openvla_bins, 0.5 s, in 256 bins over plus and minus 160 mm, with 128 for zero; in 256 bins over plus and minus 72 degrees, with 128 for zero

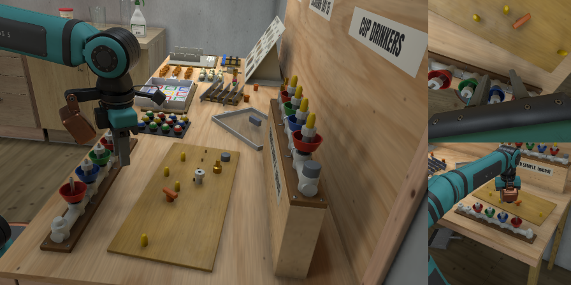R -204 28 718, -7 87 48, 49 45 -75, 38. Camera 496, 6 -87 -48

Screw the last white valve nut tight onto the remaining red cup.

181 134 150 134 45 83 88
